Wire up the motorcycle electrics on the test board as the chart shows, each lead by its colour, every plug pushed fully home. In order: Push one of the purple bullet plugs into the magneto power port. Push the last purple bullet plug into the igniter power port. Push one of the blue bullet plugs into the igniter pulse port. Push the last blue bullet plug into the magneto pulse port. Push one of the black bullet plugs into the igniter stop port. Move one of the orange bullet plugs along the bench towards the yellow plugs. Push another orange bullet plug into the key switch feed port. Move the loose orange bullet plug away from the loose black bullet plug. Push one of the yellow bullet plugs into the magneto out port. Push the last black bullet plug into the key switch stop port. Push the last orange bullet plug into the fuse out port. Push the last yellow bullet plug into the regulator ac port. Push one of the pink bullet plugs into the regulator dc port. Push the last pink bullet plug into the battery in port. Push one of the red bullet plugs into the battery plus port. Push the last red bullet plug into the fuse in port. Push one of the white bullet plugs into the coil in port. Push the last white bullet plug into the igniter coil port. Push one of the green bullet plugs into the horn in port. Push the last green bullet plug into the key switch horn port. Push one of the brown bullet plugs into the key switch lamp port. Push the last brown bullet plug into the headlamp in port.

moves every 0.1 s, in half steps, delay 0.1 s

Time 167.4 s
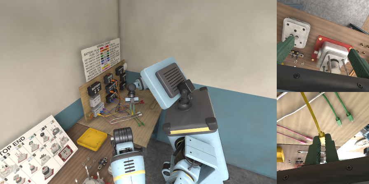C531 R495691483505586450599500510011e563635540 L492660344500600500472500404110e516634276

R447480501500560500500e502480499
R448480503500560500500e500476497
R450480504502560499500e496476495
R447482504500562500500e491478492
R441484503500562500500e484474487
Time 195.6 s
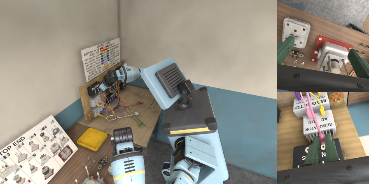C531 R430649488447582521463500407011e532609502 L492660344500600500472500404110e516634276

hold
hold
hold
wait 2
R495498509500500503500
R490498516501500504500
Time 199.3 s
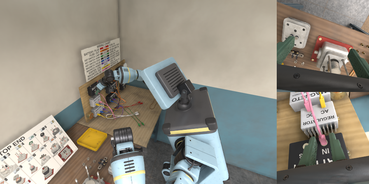C531 R424649493446581521463500407026e528613499 L492660344500600500472500404110e516634276

R521462491496500488500e501478482
R521460488496500485503
R519470492496500485500
R512488496
R503496500498500497500
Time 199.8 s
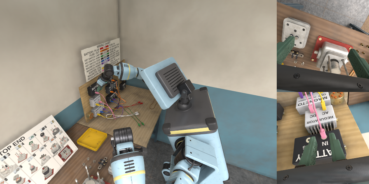C531 R428641491455587518463500407026e528609495 L492660343500600500472500404110e516634276

hold
hold
hold
hold
hold
R519510508500514500500
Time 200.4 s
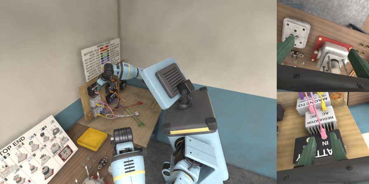C531 R429641491456588518463500407029e528609494 L492660344500600500472500404110e516634276

R543522519500530500500
R566532529500542500500
R580542533499552498500e541478552
R589546534499558498500
R593546536500562497500
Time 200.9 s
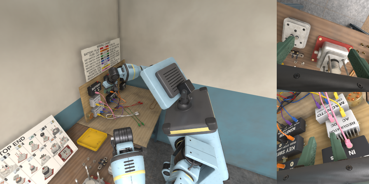C531 R444649497464588532433499426029e535605505 L492660344500600500472500404110e516634276

R594546535500562497500
R595548537499564498500e530492532
R596548534499564498500
R595546532499562498500
R596548531499562498500e522524541
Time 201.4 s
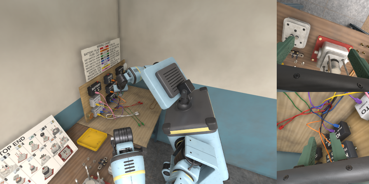C531 R470662506488588546403500475029e544603515 L492660344500600500472500404110e516634276

R596546531499562498500e526530546
R593548531499562498500e527526540
R595546529499564498500e533520538
R595546527499564498500e540520540
R592546529500562500500e542522540
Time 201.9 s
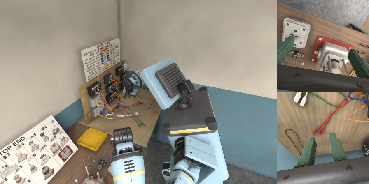C531 R496675514515589544406500533029e553609526 L492660344500600500472500404110e516634276

R585552537500558500500e546528542
R574558546500554500500e549534543
R550562563499542498500e537538534
R524562575499528498500e528536526
R502558580498516501500e517546522
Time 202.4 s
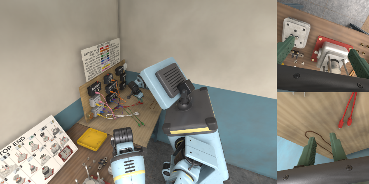C531 R515690528534589531431500573029e565617537 L492660344500600500472500404110e516634276

R490554577e508546517
R487540564e502532509
R490526542501500502500
R493512521
hold
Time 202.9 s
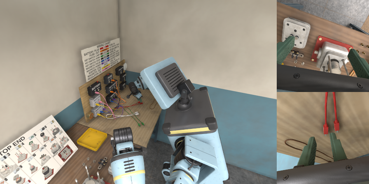C531 R514701544535589529436500576029e567627541 L492660344500600500472500404110e516634276

hold
hold
hold
R504510505502504496496
R510520510505510493491
R515528516508514491500
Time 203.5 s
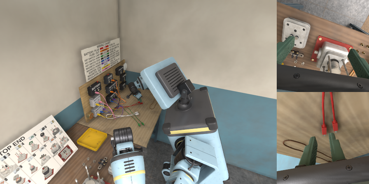C531 R514703545537588530437500578020e566627540 L492660343500600500472500404110e516634276

R516530520507516489497
R515534519507514489500
R514534514507512492500
R510530510503508495500
R507524505
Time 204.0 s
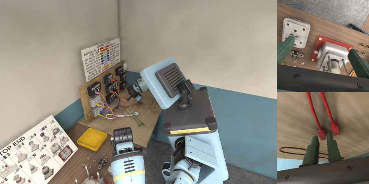C531 R518711550548583530447500585017e562632539 L492660344500600500472500404110e516634276

R501514502
hold
R501506502500500500500
R501506502500500500483
hold
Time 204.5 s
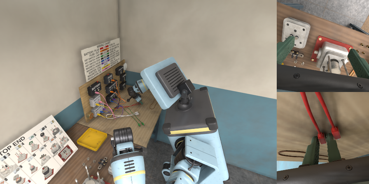C531 R518713550548582530448500586017e561634539 L492660343500600500472500404110e516634276

hold
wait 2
R502506499499500498500
hold
hold
R502480499
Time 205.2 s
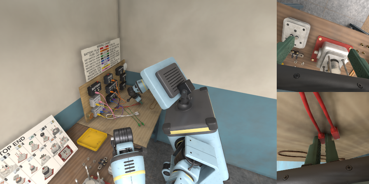C531 R518713550549582530448499586011e561634539 L492660343500600500472500404110e516634276

R502454499497498500500
R491428495498486501500
R480420488500472500500
R468432479502456499500
R459452474502444499500e495470491
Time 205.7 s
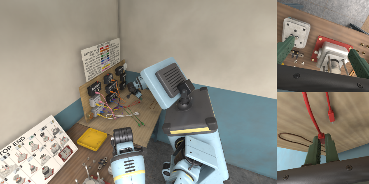C531 R516698548544582536436500577011e564628540 L492660344500600500472500404110e516634276

R452460472500438500500e493466488
R452460472500438500500
R454460470500438500500
R452460469498438501500
R452462469498438501500
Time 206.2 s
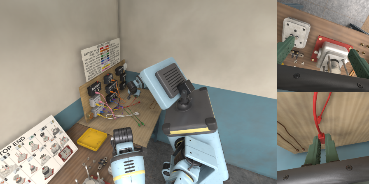C531 R503686540517582555404500529011e563620537 L492660343500600500472500404110e516634276

R450460466501438502500
R443458461501438502500
R434456455500438500500
R420454451498442501500
R411452446498448501500
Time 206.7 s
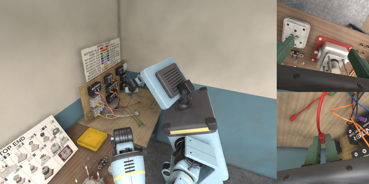C531 R486675530483582555404500471011e563616536 L492660344500600500472500404110e516634276

R408452445500454500500
R407454444500456500500
R408454443500456500500
R408452443501456502500
R410452444500456503500e458488460
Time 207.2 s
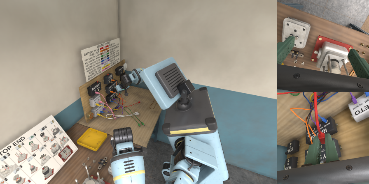C531 R461662514462582543426500433011e552612527 L492660344500600500472500404110e516634276

R410454444498454501500e458490457
R412456444500456500500
R419460449501462502500
R438466460500470503500
R459476474500478503500
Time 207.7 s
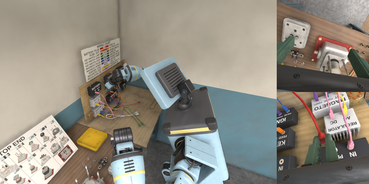C531 R438650500449582525456500410011e539611515 L491660343500600500472500404110e516634276

R480488488
R495498497500498500500
R500500500
hold
hold
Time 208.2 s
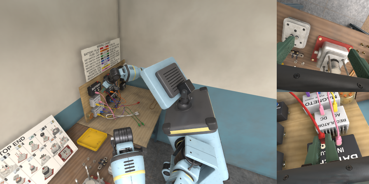C531 R434648498447582521463500407011e536612511 L492660344500600500472500404110e516634276

R497498510501500502500
R492498519502500503500
R488502517
R486506511
R483506508
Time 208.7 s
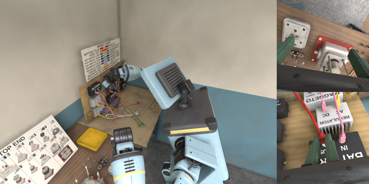C531 R432648501446581522463500407011e536612511 L492660344500600500472500404110e516634276

R483506508
R484504505
R485500504
hold
hold
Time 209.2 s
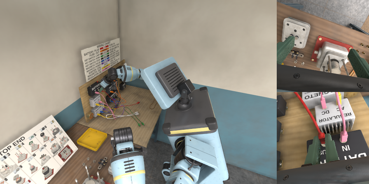C531 R428649502446581522463500407011e533615508 L492660344500600500472500404110e516634276

hold
R491496505500500503500
R484496505501500504500
R481496508
R478496507
hold
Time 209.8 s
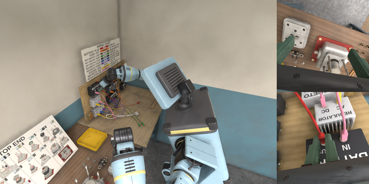C531 R427650503447582522463500407011e531615506 L492660343500600500472500404110e516634276

R482496506
R487496506501498507500
hold
hold
R491496502
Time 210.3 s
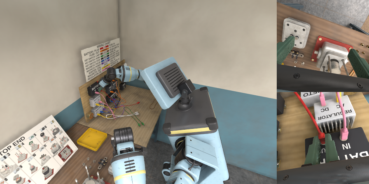C531 R426650503446582521463500407011e530616506 L492660344500600500472500404110e516634276

R496496501501500504500
R500496500e508488507
R505496496501500502500
hold
R505496496500500500515
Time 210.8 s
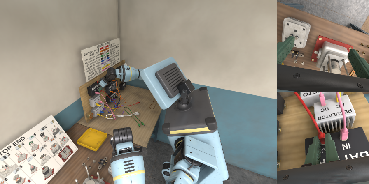C531 R426649503446581522463500407011e531615506 L491660344500600500472500404110e516634276

hold
hold
hold
R503498500499500498500
R512478496498500494500
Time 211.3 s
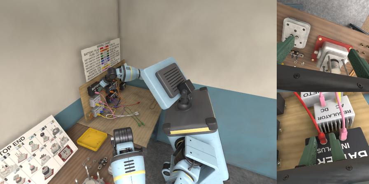C531 R427649503446581522463500407026e532614507 L492660344500600500472500404110e516634276

R521460491496500488500
R527462489494498487503
R525476490494498487500
R515490496497500490500
hold
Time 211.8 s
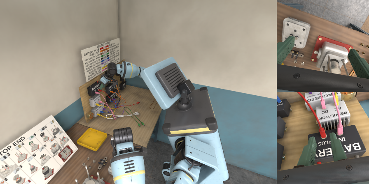C531 R432642501454587518463500407029e532611504 L492660343500600500472500404110e516634276

hold
R500500500
hold
hold
R519510508500514500500
R542524515500530500500
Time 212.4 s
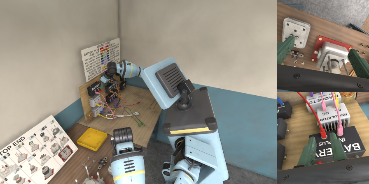C531 R433642501456588518462500407029e531611503 L492660344500600500472500404110e516634276

R564534523500544500500
R578542527499554498500e540486545
R586544528499560498500
R591546528499562498500
R591548527499562498500
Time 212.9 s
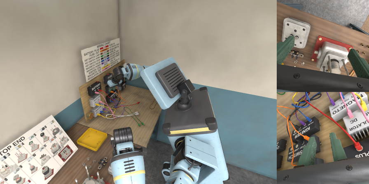C531 R453652507468588536424500434029e541608515 L492660344500600500472500404110e516634276

R591548528499564498500
R592548526499564498500e526502526
R591546525499562498500e526504526
R593546523499562498500e524510527
R593548523499564498500e525514529
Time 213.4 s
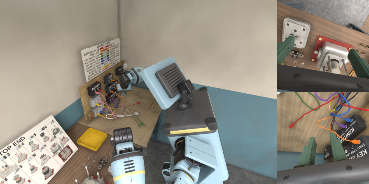C531 R478665514493588547401499487029e549609523 L492660343500600500472500404110e516634276

R593548523499564498500e529516530
R592546519499562498500
R592546519499562498500
R589548522500562500500
R579554532500560500500
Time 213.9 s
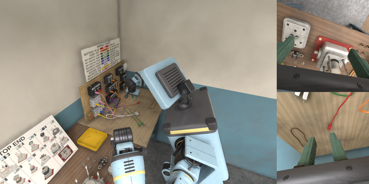C531 R503678520521589541411500545029e558614532 L492660343500600500472500404110e516634276

R560560544499556498500
R527564563499542498500e521530519
R494562576498526501500
R471556579498512501500
R462550574500504500500
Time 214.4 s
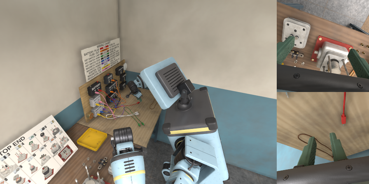C531 R512694536535589529435501576029e565623539 L492660344500600500472500404110e516634276

R465536556501500502500
R475524536
R485510517
hold
hold
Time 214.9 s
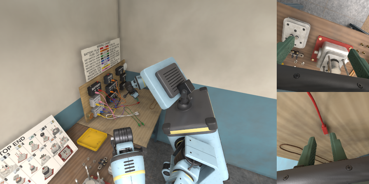C531 R506702547535589529436500576029e560629538 L492660344500600500472500404110e516634276

hold
R509516511503498495497
R516532520510496490494
R520544522513494487500
R517544522511494488500e492530499
R515540516507496492500
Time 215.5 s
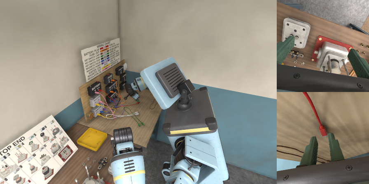C531 R509707550539585535433500575023e559631537 L492660344500600500472500404110e516634276

R507530509503498498500
R502516503
hold
R500506500500500500477
hold
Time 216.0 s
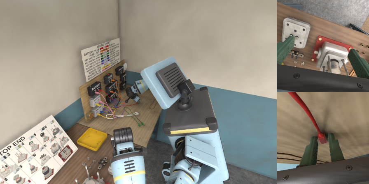C531 R511713552542582539432500573023e558635538 L492660343500600500472500404110e516633276

hold
hold
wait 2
R501482502
R500454500499498498500
R493426495500488500500
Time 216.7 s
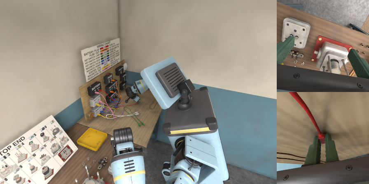C531 R511712552542582539432500573011e558635538 L492660343500600500472500404110e516633276

R488416492500476500500e517458505
R478426489500460500500e516458500
R469440486500446500500e513466500
R464448483500440500500e516470500
R464448480500440500500
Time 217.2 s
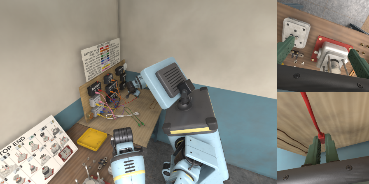C531 R506693550528582549413500550011e563625539 L492660343500600500472500404110e516633276

R464448480500440500500
R463446479500440500500
R463450479500440500500e524478504
R457450478500438500500e523490507
R444446481498438501500e515500506
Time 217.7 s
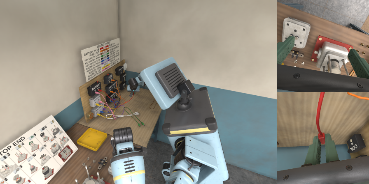C531 R496678544497582557400500495011e569619539 L492660344500600500472500404110e516634276

R429448485500440500500
R413444487501440502500
R403444487501438502500
R400442487498438501500
R403442487498440501500e465486479
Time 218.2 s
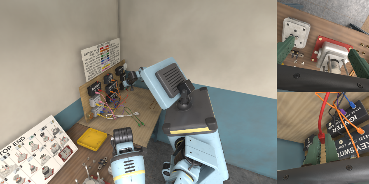C531 R475663540466582546419500441011e567617538 L492660344500600500472500404110e516634276

R406444488501442502500e459486474
R413450487501446502500e455492472
R433462489501458502500
R455474495500472503500
R478488497
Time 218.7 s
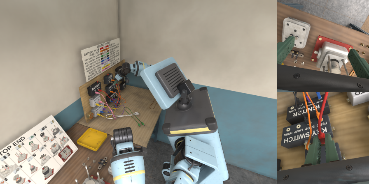C531 R452650537448582525457500410011e557615532 L492660343500600500472500404110e516634276

R494496499500496500500
hold
hold
R497500510501500502500
R493500521
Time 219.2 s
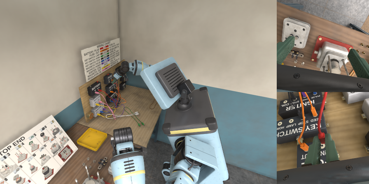C531 R449648537446582521463500407011e555615531 L492660344500600500472500404110e516634276

R489502519
R486504511
R483506508501500502500
R483506508
R485504507
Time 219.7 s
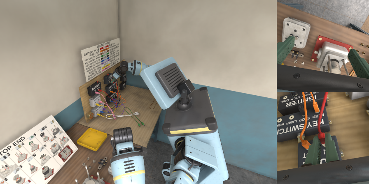C531 R446649541446581522463500407011e552617530 L492660344500600500472500404110e516634276

R487500506
R491498505
hold
hold
R498498501
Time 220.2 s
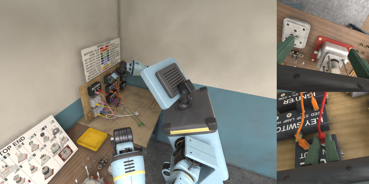C531 R443649542446581522463500407011e549617528 L492660344500600500472500404110e516634276

R497498502
R491498505
R485498507500500503500
R479498509501502504500
R477498510
R483498508
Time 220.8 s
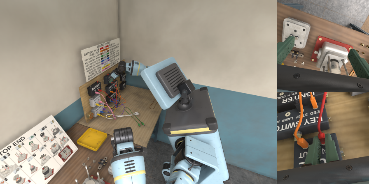C531 R442650543446581521463500407011e547618526 L492660343500600500472500404110e516634276

R483498508502500506500
hold
hold
R489498506
R495498504502500506500
R501498502501500504500
